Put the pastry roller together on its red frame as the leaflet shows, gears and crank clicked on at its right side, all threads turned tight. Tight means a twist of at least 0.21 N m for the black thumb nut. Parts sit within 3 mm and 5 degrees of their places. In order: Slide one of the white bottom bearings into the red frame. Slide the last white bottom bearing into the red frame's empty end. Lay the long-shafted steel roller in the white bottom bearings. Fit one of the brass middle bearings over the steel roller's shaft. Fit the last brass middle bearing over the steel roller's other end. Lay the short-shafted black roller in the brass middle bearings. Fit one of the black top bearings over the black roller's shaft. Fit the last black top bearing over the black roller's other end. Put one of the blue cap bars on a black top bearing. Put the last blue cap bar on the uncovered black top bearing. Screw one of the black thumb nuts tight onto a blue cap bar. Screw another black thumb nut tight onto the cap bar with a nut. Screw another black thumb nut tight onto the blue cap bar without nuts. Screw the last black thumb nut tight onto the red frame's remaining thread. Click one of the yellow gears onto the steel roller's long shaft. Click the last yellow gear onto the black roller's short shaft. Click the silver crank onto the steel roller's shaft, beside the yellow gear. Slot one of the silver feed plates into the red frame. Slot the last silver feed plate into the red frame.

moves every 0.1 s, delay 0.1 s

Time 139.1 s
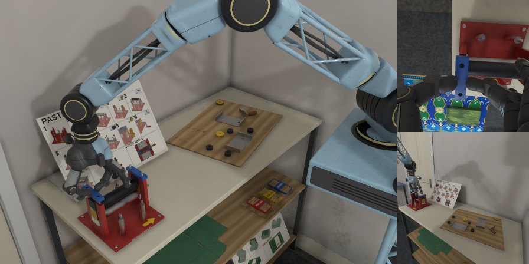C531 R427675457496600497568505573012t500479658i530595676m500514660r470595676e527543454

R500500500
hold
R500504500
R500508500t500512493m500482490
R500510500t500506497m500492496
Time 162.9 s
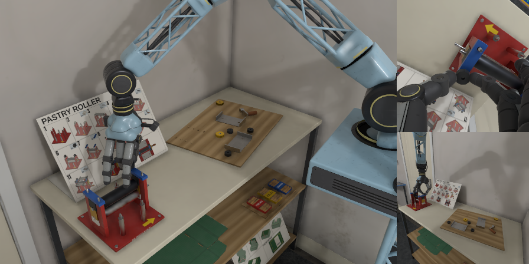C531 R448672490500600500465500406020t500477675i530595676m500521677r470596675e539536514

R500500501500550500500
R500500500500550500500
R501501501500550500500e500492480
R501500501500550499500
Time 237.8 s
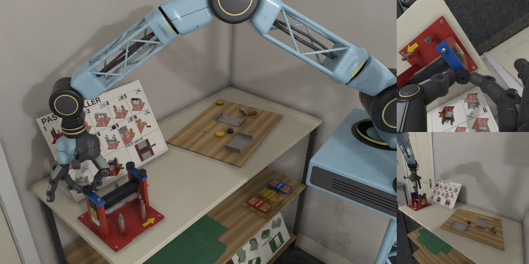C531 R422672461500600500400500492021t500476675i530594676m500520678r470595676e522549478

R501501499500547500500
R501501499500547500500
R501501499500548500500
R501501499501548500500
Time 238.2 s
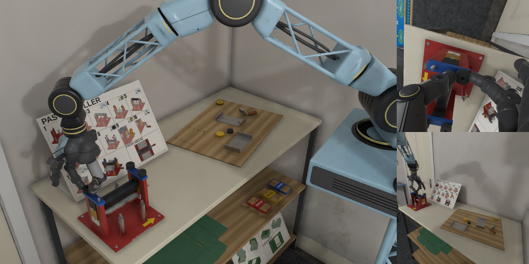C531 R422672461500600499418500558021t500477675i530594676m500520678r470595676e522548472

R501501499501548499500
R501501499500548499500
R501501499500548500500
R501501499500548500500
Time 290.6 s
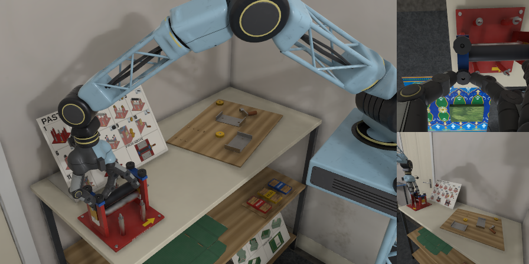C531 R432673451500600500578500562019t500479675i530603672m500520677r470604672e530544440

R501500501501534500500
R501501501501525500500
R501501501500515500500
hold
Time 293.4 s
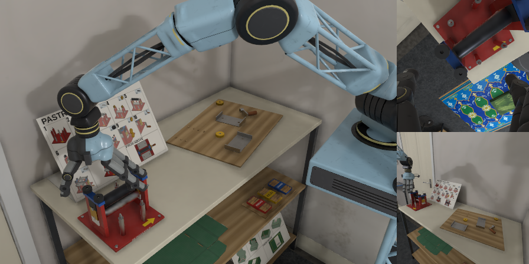C531 R433666454500600500599500513151t500411676i530621660m500586678r470622660e533543435

R524495538498503500500t500510500m500490500
R528500542498503499500t500510500m500490500
R528504544498502499500t500508500m500490500
R528508543498502499500t500506500m500489500
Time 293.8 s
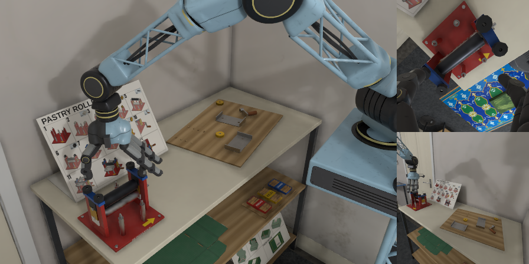C531 R444665469500600498600500509126t500423676i530621660m500573678r470622660e537535442

R528509544499503499500t500506500m500489500
R529509543499503499500t500507500m500489500
R528509543498503499500t500508499m500489500
R528509544498503499500t500508499m500489500
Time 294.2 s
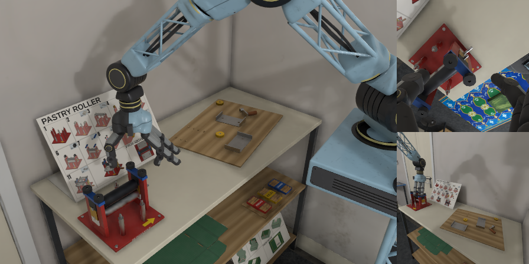C531 R456668487500600495600500505106t500430677i530621660m500559678r470622660e539529451

R528508544499503499500t500508499m500489499
R528508543499503499500t500509500m500488494
R528509543498503499500t500509500m500488489
R528510544498503499500t500510500m500489485
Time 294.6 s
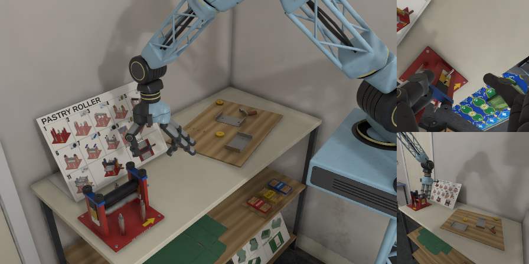C531 R468671505501600493600499501081t500440676i530621660m500544675r470622660e540526462

R528509544498503500500t500510500m500491488
R528509543499503500500t500509498m500497493
R528509543499503500500t500510492m500498497
R528509543499503499500t500511487m500499499
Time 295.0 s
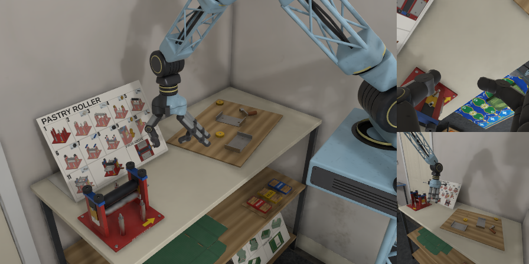C531 R480675524501600490600499497060t500451675i530621660m500534661r470622660e540525474

R528508543498503499500t500511484
R528509543498503499500t500504492
R528509544498503500500t500502495
R528509544499503500500t500501498
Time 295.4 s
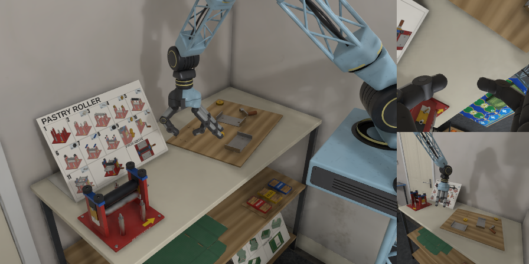C531 R492678542501599487600498492047t500463660i530621660m500533660r470622660e541526487

R528509543499502500500t500502498
R528509543499502500500t500500503i500503497m500497499
R528510543498503499500t500504501i500501499m500489496r500500499
R528512543498503499500t500502500i500504496m500501500r500503497
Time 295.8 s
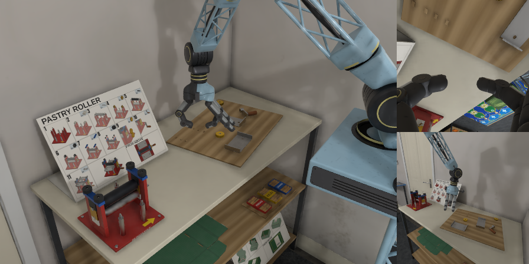C531 R504682560500599485599498489045t500464659i530620661m500531660r470622660e542528501

R527514542498503500500i500503497m500503501r500505496
R526518541499503500500t500500499r500503497
R526522540499503500500r500504496
R524527536499503500500i500503497
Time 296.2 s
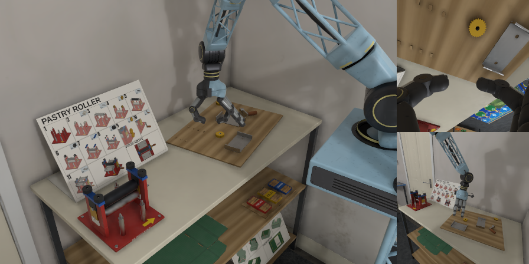C531 R515688577500598482599497485043t500466658i530619662m500532660r470622659e542533516

R521528532499502501500
R515524523499502501500i500506494
R510516515
R505508507
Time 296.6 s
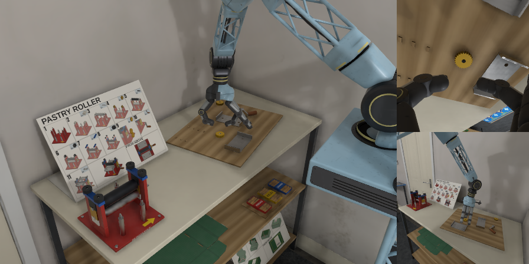C531 R523698589499598480598497482043t500466658i530618663m500532660r470625657e543542530

R502503502500500500500
hold
hold
hold
hold
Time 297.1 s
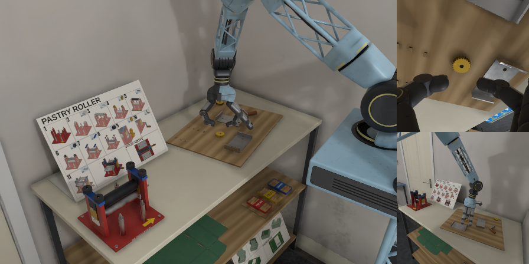C531 R524699590499598480598497482043t500466658i530619662m500532660r470625657e543544532

R500509501501500500500
R500516501
R500520501501500500500
R500519501
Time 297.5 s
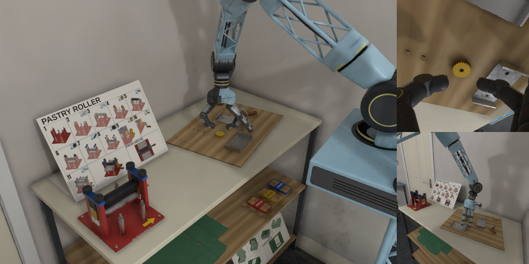C531 R524703591499598481598497482043t500466658i530619662m500532660r470625657e542546533

R501517500
R500513500t500503500m500499500
R500509501t500506500m500495500
Rt500506500
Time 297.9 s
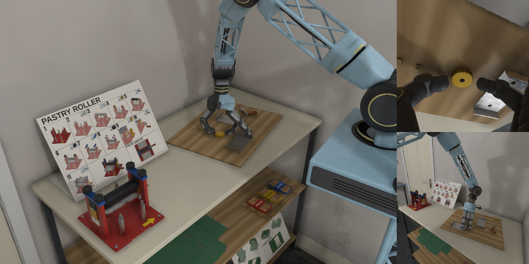C531 R524709591499598481598497482042t500467658i530619662m500532660r470625657e540550535

R500503500t500505500m500495500
Rm500495500
R500502499t500503500m500495501
R500502500t500498499m500500501
R501503500t500501498i500504496m500496498r500498502
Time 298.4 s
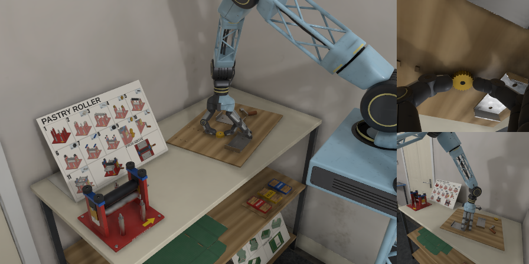C531 R524710591499598481598497482030t500472658i530619662m500525660r470625657e540551536

Ri500503497r500496504
Rt500503499i500502498m500495498r500494505
R500500500
R500492500i500502498r500498502
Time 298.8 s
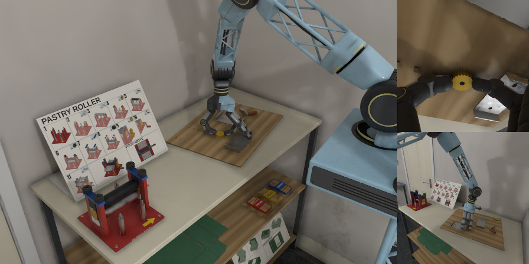C531 R524710591500598481598497482029t500472657i530618662m500524659r470620661e540551536

R500483500r500498501
R500479500
R500482500
R500490500
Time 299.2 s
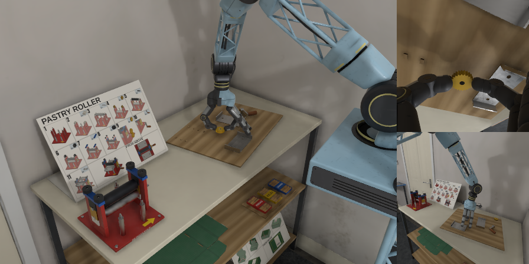C531 R524704591499598482598498482029t500472657i530616664m500524659r470617663e541547533

hold
hold
hold
hold
R496497494503495500500
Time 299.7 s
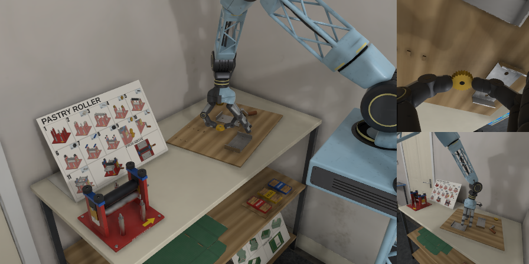C531 R524702591499598481598497482029t500472657i530616664m500524659r470617663e542545532

R492492487506490500500
R486489476511483500500
R482490469515477500500
R477493460519470502500
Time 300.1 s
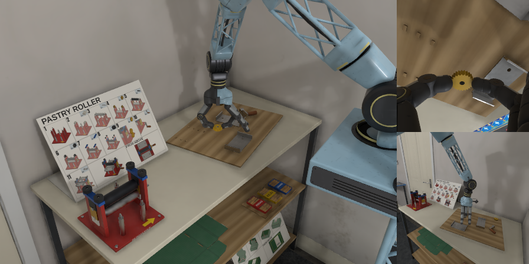C531 R520698585501600492600499499029t500472657i530616664m500524659r470617663e541540525

R475497454521465504500
R476500454520465507500
R477501457518467509500
R481501463516470510500
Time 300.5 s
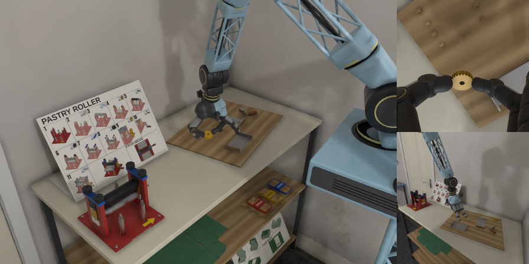C531 R510697567491598519589499546029t500472657i530616664m500524659r470617663e543529507

R482501466514473511500e523487522
R482501468511475512500e519494527
R481501467509474513500e517500532
R481501466509472515500
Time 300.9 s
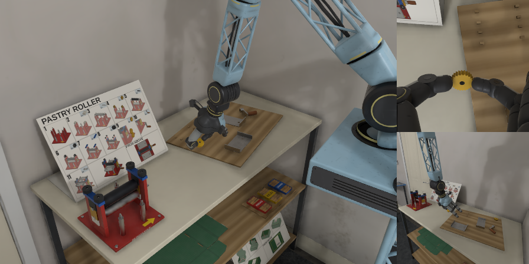C531 R501697553467590530565498576029t500472657i530616664m500524659r470617663e550525513

R481502465508471517500
R480502464506470518500
R479502464504469519500
R479502465501469520500e506531549
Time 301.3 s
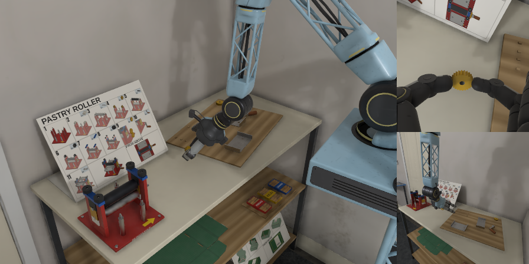C531 R492696538438576520528497596029t500472657i530616664m500524659r470617663e553530528

R480503467499470520500
R480503469498471519500
R481503470496473518500
R482502473494474517500
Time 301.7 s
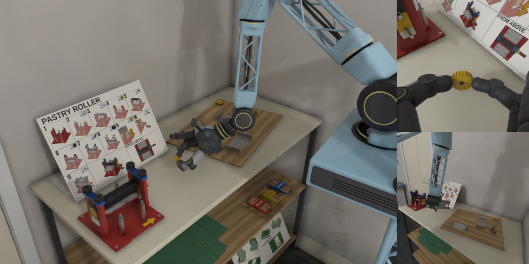C531 R482696524418557490486498599029t500472657i530616664m500524659r470617663e554543545

R482503474494474516500e504537533
R482504474493474515500e489534514
R480505473491474514500e471533495
R480506472490474512500e468534490
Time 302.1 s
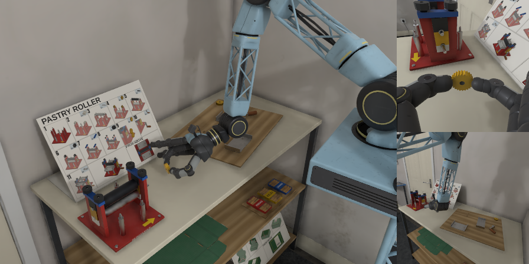C531 R474696511418536455452499587029t500472657i530616664m500524659r470617663e554558557

R479506471491478510500e473533492
R479505473493484507500e480528494
R482502478496491504500
R488501485
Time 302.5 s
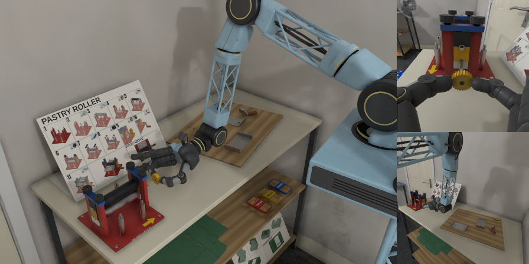C531 R465697499431520430429500570029t500472657i530616664m500524659r470617663e542571553

R495501493
hold
hold
hold
R497502498
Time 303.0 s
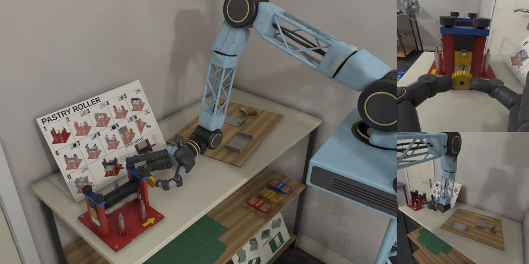C531 R463697496432519429428500569029t500472657i530616664m500524659r470617663e540573552

R493504495501500499500
R492504493
R494502494
R497501497
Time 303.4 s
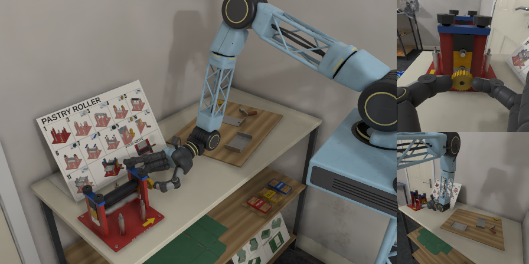C531 R461698494432520429428500569029t500472657i530616664m500524659r470617663e538574550

hold
hold
hold
R496501495t500503500m500495498
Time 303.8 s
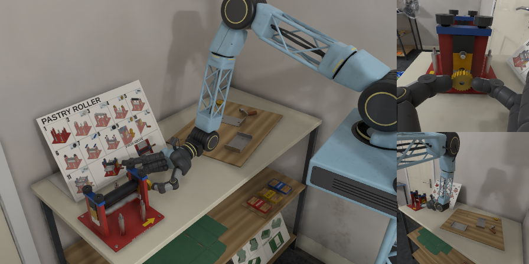C531 R460698493432520429428500569029t500472657i530616664m500524659r470617663e538574550

R491501490
R488501486r500501500
R488501486
R489501488
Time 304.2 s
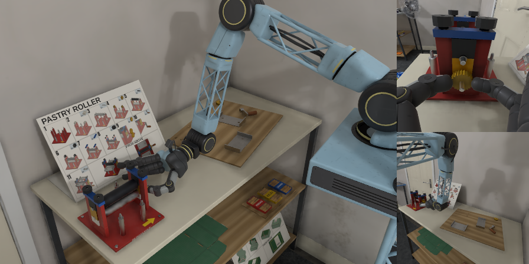C531 R456698489432520429428500569028t500472658i530616664m500524659r470618662e536575548

R491500490
R497500496
R505501505t500505499i500504497m500493499r500499501
R508501508
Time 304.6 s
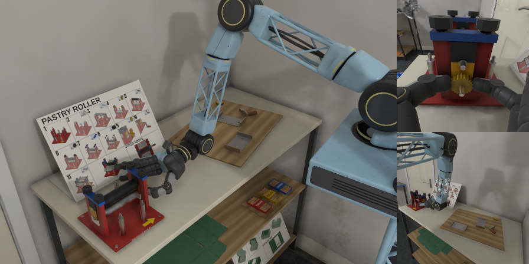C531 R455698488432520429428500569030t500471658i530616664m500524659r470618663e535575547

R508501509t500506497i500503497m500491497
hold
Rt500507497m500489496r500501499
R500501500i500496503m500488495
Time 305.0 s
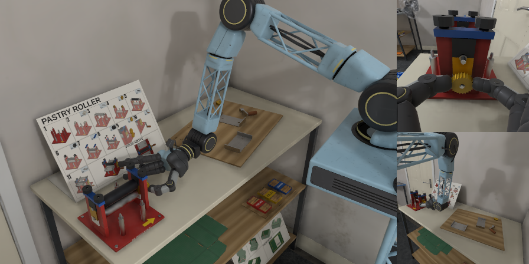C531 R458698491432520429428500569029t500472658i530618662m500524660r470617663e536574548

Rt500508497i500495504r500499500
R500501500i500495504m500487494r500498502
R496501495i500497502m500486494r500496503
R492501490
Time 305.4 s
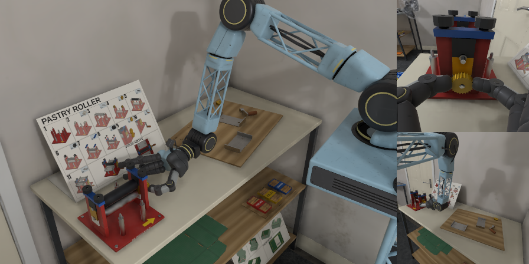C531 R458698491432520429428500569029t500472658i530614666m500524659r470617664e536574548

R489501487t500509496i500498501m500485493r500500499
R489501488
R489500488t500510497i500498501m500484494r500506495
R488500487
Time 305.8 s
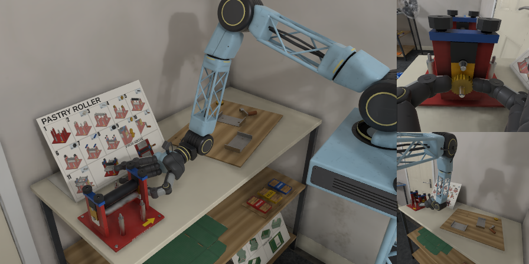C531 R455698487432520429428500569028t500472656i530611667m500523658r470611668e535575547

R492500492t500511498i500498501m500484495r500505496
R497500497t500512498m500483494
R502500502
R507500506t500513497i500499501m500481493r500505497
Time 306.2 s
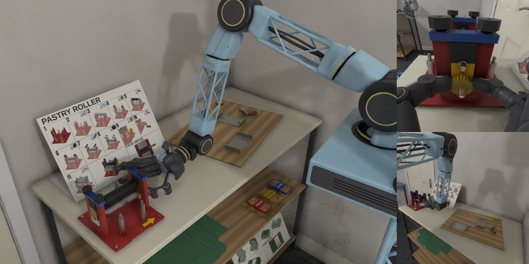C531 R455698487432520429428500569028t500472656i530609668m500523658r470611668e535575547

R508501509
R508501509t500513494i500498502m500478489
R505501507i500498502m500477488r500499500
Rt500514494i500497502r500497502
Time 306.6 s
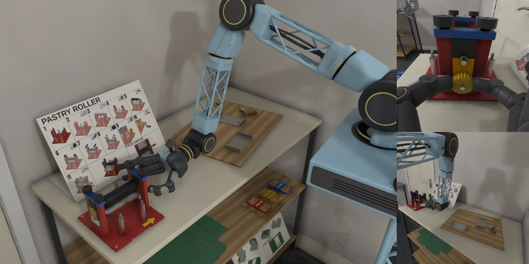C531 R458698490432520429428500569028t500473657i530608669m500524660r470614665e536574548

Rm500476488r500495503
Rm500476487r500494504
R499501499t500515493i500499500m500475486
R495501494i500498501m500474486r500495503
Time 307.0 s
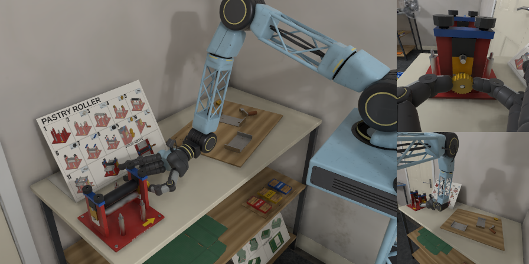C531 R458698491432520429428500569028t500473657i530605671m500524660r470609669e537574549

R490501489
R487501486t500516492i500498501m500473485r500497502
R488501486t500517492r500497501
R486500485i500498501m500472484r500497501
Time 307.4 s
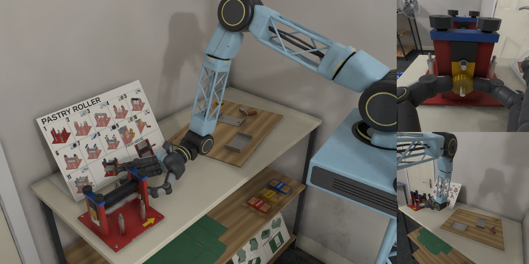C531 R455698488432520429428500569027t500474655i530603672m500524659r470605672e535575547

R484500484
R489500489i500498501r500498501
R495500495
R501500502t500517497i500498501m500471486r500498501
